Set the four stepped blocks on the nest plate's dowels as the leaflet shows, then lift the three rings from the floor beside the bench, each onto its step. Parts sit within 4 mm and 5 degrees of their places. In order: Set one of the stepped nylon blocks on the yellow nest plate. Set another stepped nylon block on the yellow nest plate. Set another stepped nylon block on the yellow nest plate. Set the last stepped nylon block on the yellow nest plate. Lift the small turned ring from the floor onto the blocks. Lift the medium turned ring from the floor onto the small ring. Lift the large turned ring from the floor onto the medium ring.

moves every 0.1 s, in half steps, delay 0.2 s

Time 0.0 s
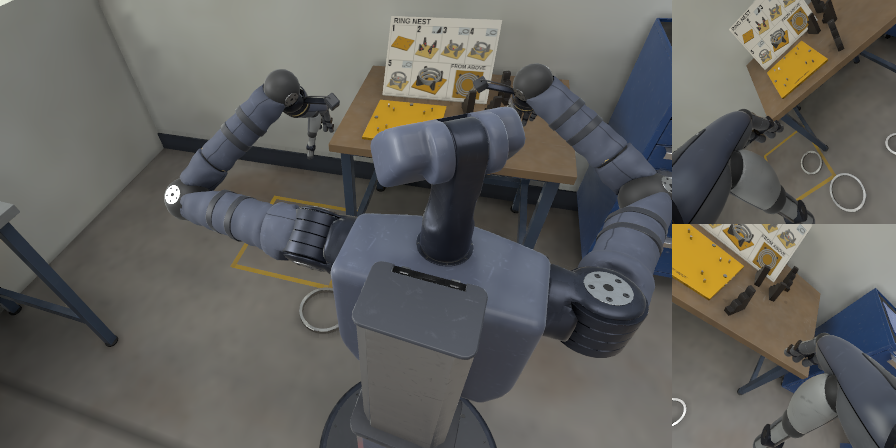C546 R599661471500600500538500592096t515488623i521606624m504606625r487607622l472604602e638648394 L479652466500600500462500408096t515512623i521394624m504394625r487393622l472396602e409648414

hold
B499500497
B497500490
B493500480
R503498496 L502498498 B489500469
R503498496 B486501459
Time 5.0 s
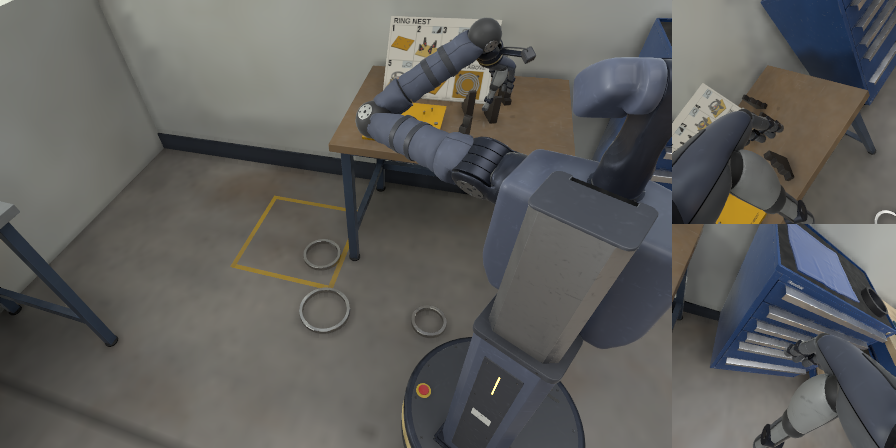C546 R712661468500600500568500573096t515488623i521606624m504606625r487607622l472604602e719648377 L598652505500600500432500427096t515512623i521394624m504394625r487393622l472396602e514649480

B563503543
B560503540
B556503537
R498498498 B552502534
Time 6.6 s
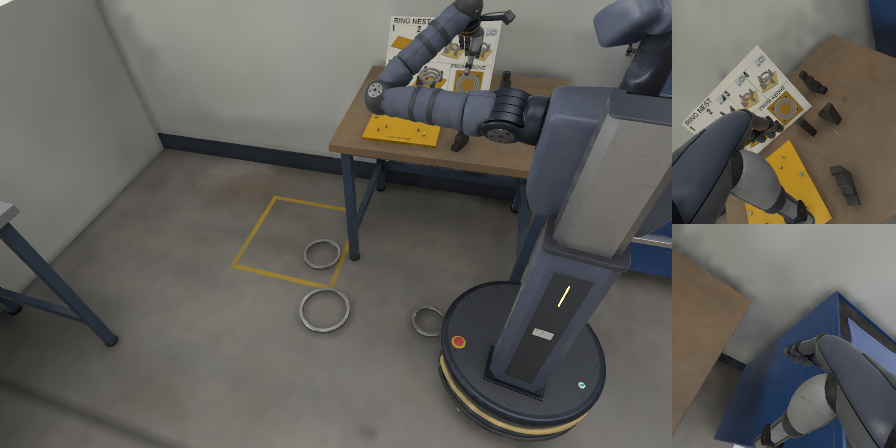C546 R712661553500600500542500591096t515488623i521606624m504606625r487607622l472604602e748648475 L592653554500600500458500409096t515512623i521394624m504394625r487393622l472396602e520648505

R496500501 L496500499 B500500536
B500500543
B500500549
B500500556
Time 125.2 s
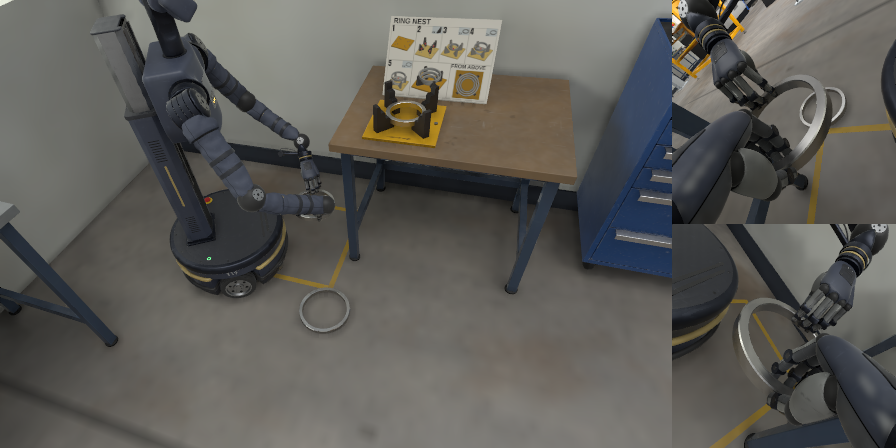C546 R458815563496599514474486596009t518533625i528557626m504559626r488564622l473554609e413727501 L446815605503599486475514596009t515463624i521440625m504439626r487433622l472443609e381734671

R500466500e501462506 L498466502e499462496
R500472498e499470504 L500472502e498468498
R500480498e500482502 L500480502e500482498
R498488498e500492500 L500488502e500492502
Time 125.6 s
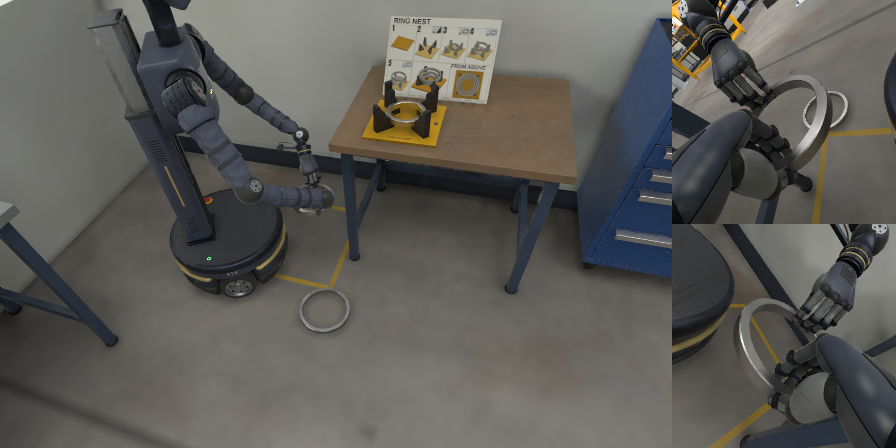C546 R458807563496599514474486596009t518534625i526557626m504559626r488564622l473554609e413719502 L446807605503599486475514596009t515463624i521440625m504439626r487433622l472443609e381725670

R498492498e501496496 L500492502
Re501498494
hold
Lr500506498
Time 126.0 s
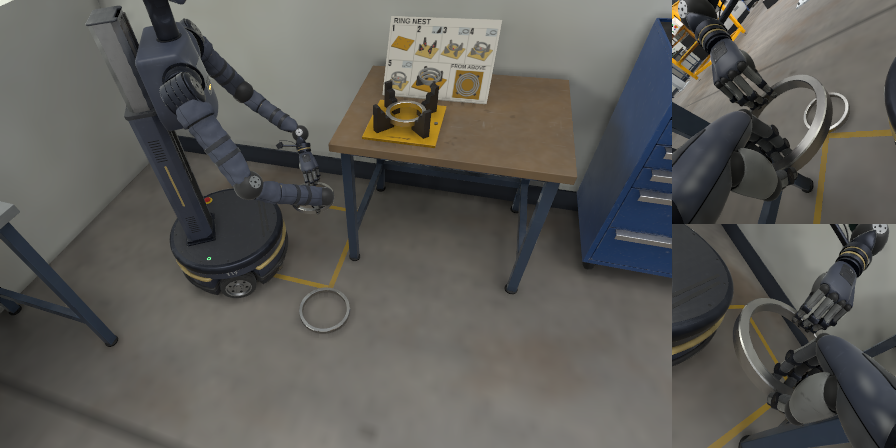C546 R458805563496599514474486596009t518534625i526557626m504559626r488564622l473554609e413716503 L446805605503599486475514596009t515463624i521440625m504439626r487433622l472443609e381723669

hold
R498488500 L499488504
R497470504 L499470508
R495450507 L496450512
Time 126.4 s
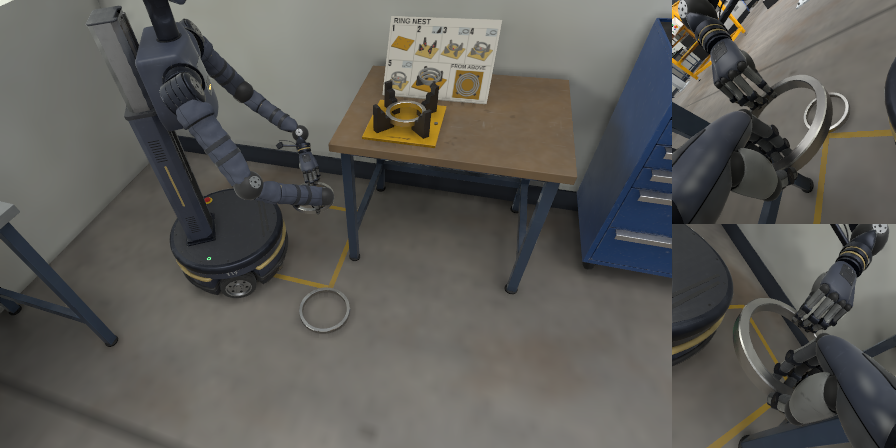C546 R458805563496599514474486596009t518534625i526557626m504559626r488564622l473554609e413716503 L446805605503599486475514596009t515463624i521440625m504439626r487433622l472443609e381723670

R492426513t503536482i493480490 L495426517500500498500
R489408517500502500500 L493408521
R489396519 L492396523500500500500
R487392518i492479490r500493497 L492392523
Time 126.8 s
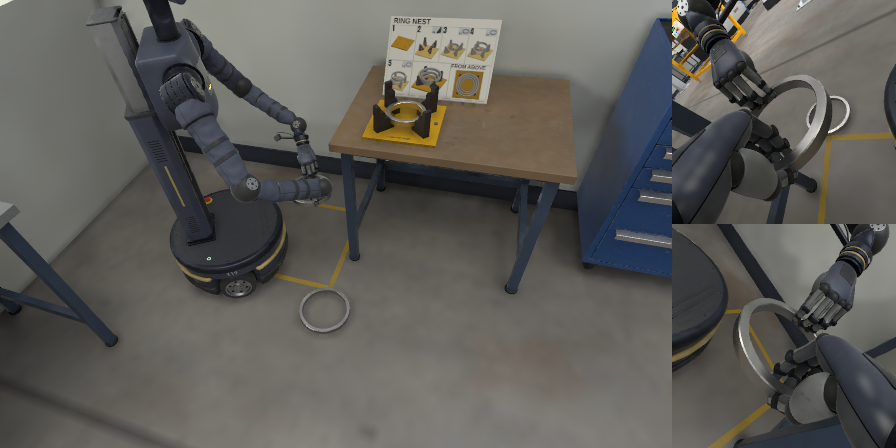C546 R457793566497599513474486596009t518534625i528557626m504559626r488564622l473554609e413713497 L445793608503599487475514596009t515463624i521440625m504439626r487434622l472443609e379721677

R489390521e512460459 L492390525
R489388521500502500500e515460466 L492388525500500500500
R488388522i500480491r501494498e514462472 L490388523
R491388521e516464478 L490388523
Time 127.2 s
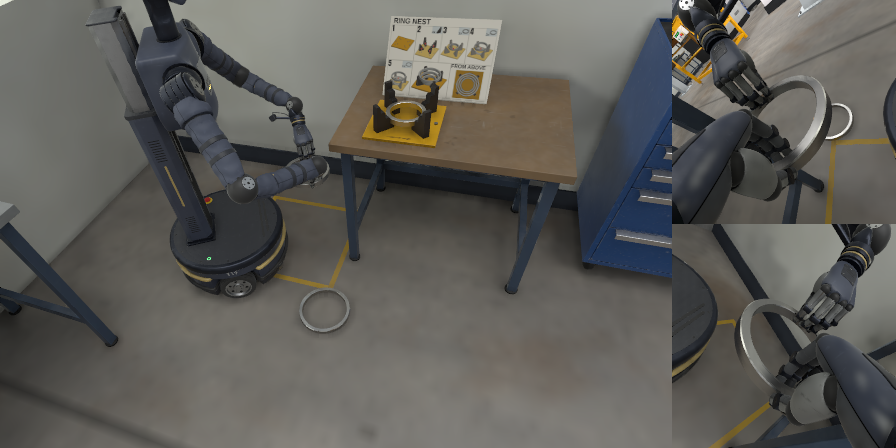C546 R455771570497599513475487596009t515534625i518557625m504559626r487564621l473554609e414706487 L443771613503599487476514596009t515463624i521440625m504439626r487434621l472443609e377714689

R491388521e517468484 L490390523
R491388521502504500500e518468487 L492390523
R488390522e520470491 L490390523500502502500
R488388522e525470498 L491390521
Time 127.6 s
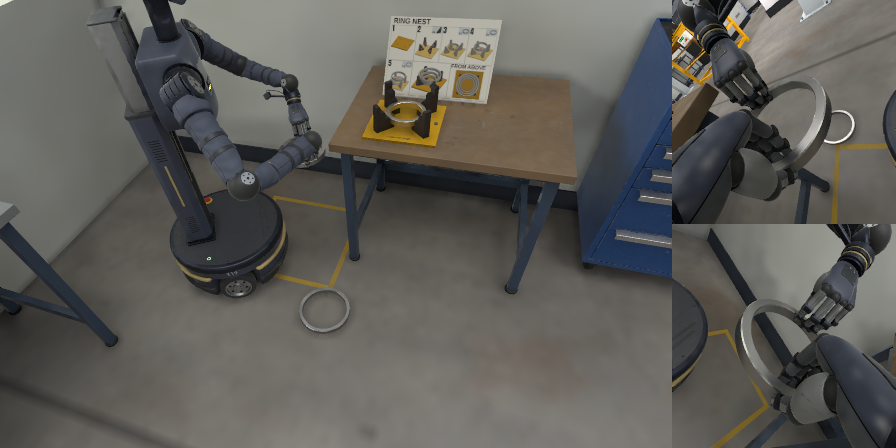C546 R452748575497599513475487596009t514534624i517557625m504559626r488564621l473554609e417698482 L441748617503599487476514596009t515463624i521440625m504439626r487434621l472443609e377707699

R488388522 L491390521t505469485r501506498
R488388522500504502500 L491392521
R488390522 L491392521498500500500
R488390522 L491390521
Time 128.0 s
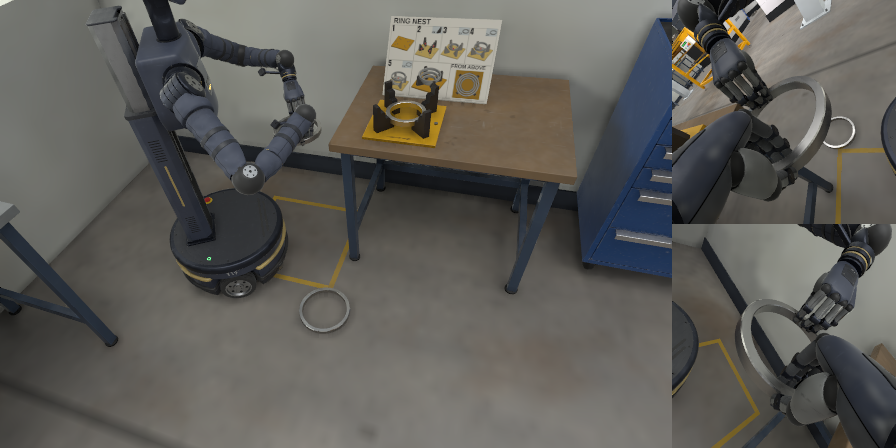C546 R450726579497599513476486596009t514534624i517557625m504559626r488564621l473554609e422692482 L440725622503599487477513597008t515463624i521440625m504439626r487434621l472443609e380698705

R488390522 L491390521500500500500
R489394521 L491394521e520450517
R489404519 L491404519500500500500e518454515
R491418517500504500500 L492418515e517462511
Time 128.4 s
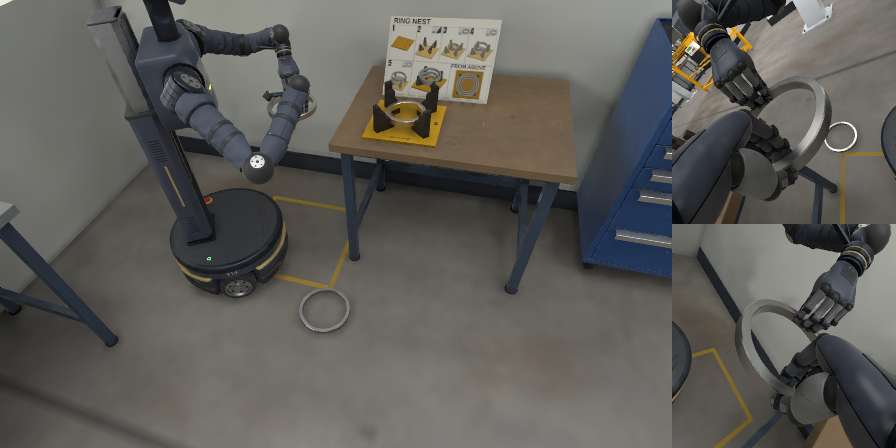C546 R448703584497599513477487596009t514534624i517557625m504558626r488564621l473553609e430686486 L438702627503599487478513597008t515464624i521441625m504440626r487435621l472443609e383689710

R494438511 L494438511e513472506
R497458508 L497460506e508482503
L500478502
R498492500
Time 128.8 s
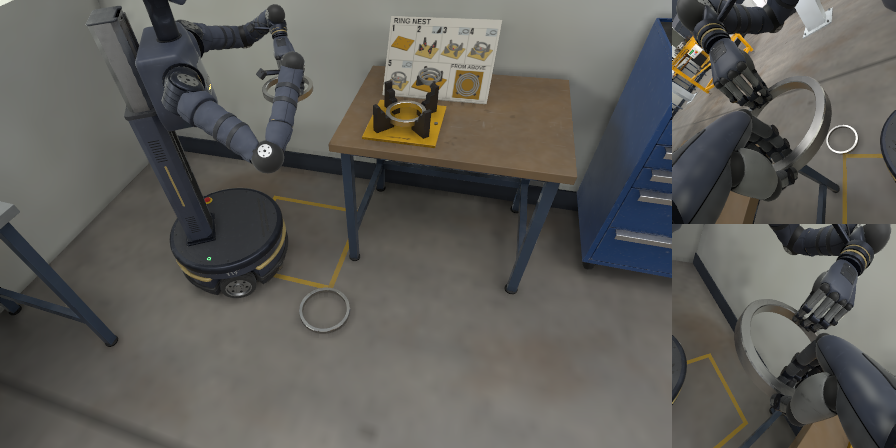C546 R446689587497599513478487597009t514534624i517557625m504559626r488564621l473553609e437681491 L436688630503599487479513597008t515464624i521440625m504440626r487435621l472443609e386680712

hold
L498496500498500500500
Ri503479491r500495498 L498496500
L498496500500500500500
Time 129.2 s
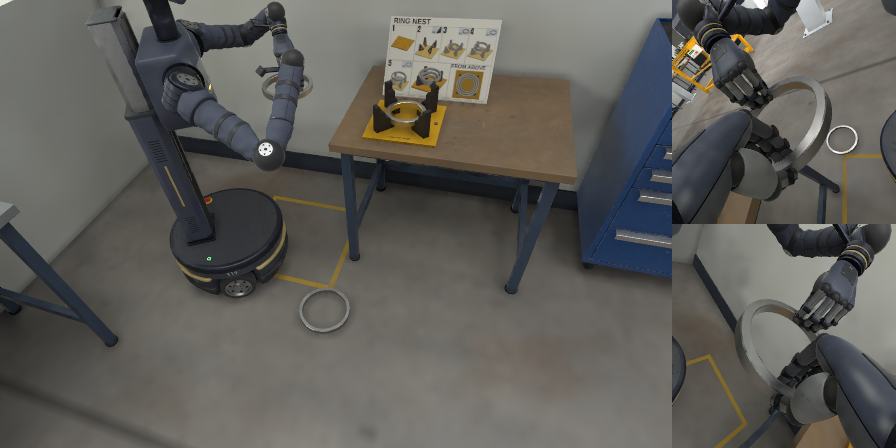C546 R446687587497599513478487597009t514534624i517557625m504558626r488564621l473553609e438680492 L436686630502599487478513597008t515464624i521441625m504440626r487435621l472443609e387679712

hold
Ri499481492
hold
L498494500
R496494501502502500500
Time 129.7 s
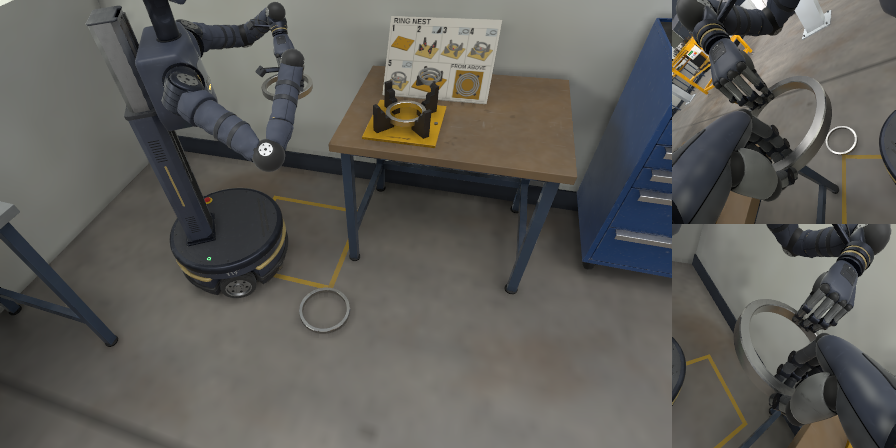C546 R446687587497599513478487597009t516534625i523557626m504558626r488564621l473553609e438680492 L436686630502599487479513597008t515464624i521441625m504440626r487435621l472443609e387679712

L496494497
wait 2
L498494500
hold
B505500494
B514500481
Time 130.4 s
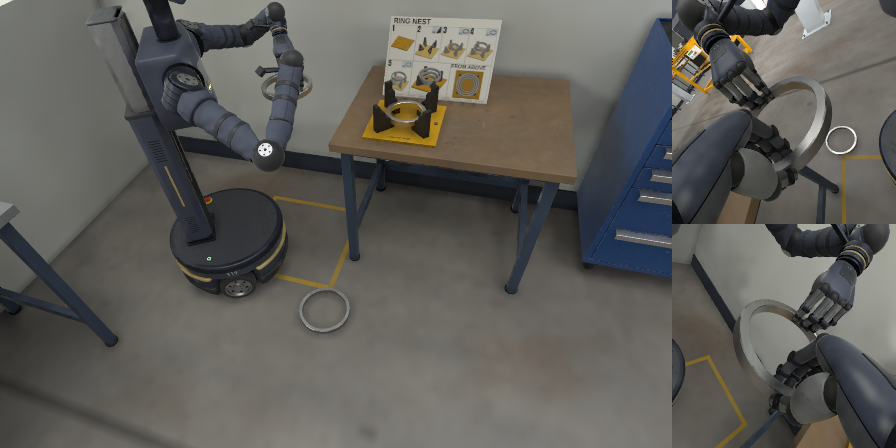C546 R446687588497599513479486597009t515533625i523557626m504558626r488564621l473553609e438680491 L436686630502599487479513597008t515464624i521441625m504440625r487435621l472443609e387679712

R502496498 L503496496498498500500 B526499465
Rt507537482m500490496r500496499 B536498451
B544498441
R500496498 L503496496500500500500 B550497435
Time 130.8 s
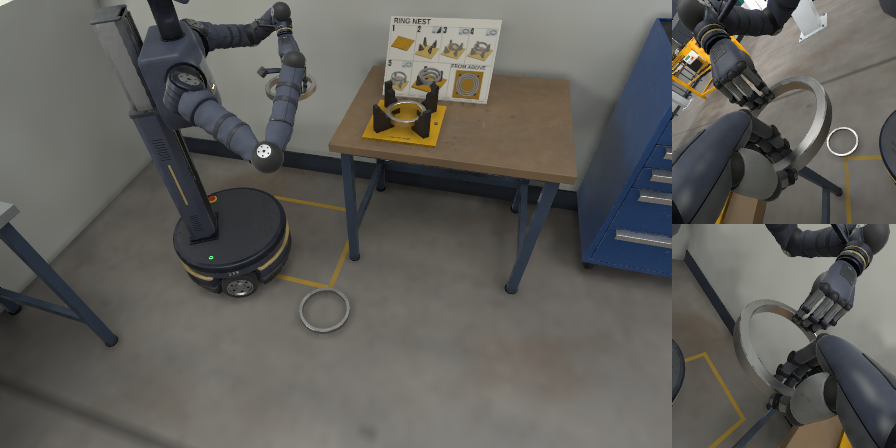C546 R449686585498599514482486597009t515533625i523557626m504558626r488564621l473553609e438680488 L441686628502599487483514598008t515464624i521441625m504440625r487435621l472443609e399679711

Lt504469485i499518493r500505498 B553497430
R498496498500502500500 B553497430
B550497434
R496494499 B544497441
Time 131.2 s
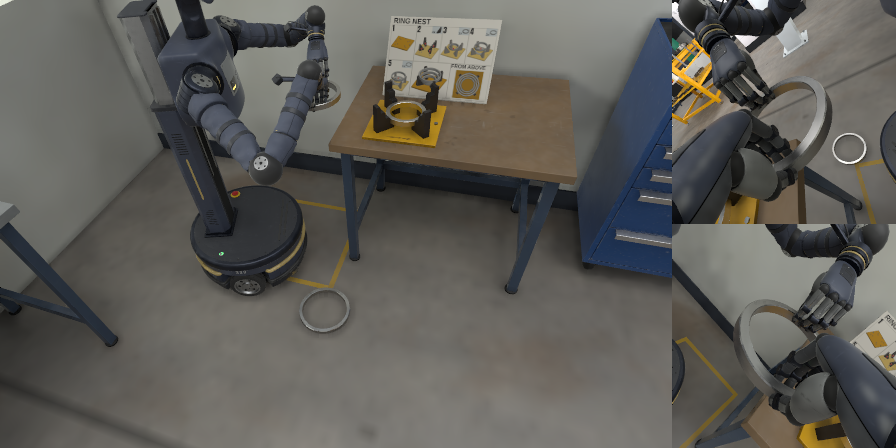C546 R468686568500599514501486599009t516533625i523557626m504558626r488564621l473553609e438680474 L467686611499599486501514599008t515464624i521441625m504440625r487435621l472443609e443679700

R496492501 B536498452
B526499467
B515499482
R495492505 L493492505
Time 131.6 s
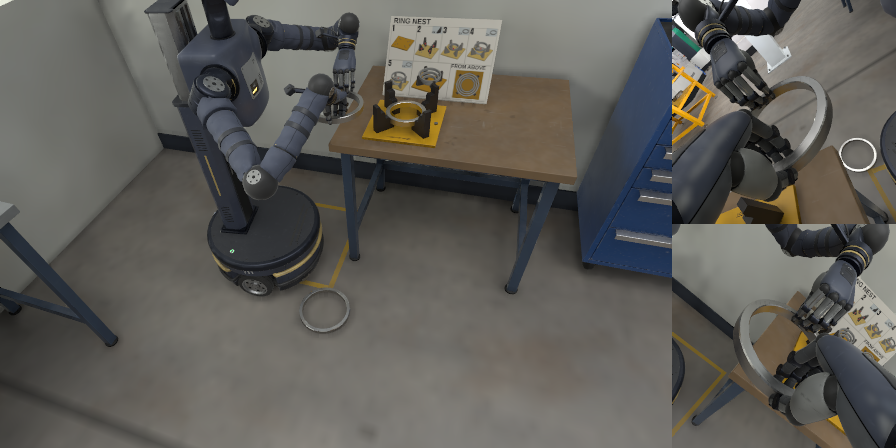C546 R484687545503599514522486597009t516533625i523557626m504558626r488564621l473553609e435680461 L493687588496599487521514597009t515464624i522441625m504440625r487435621l472443609e482680683

R495492505 L493492505
hold
hold
R500496500500500500500
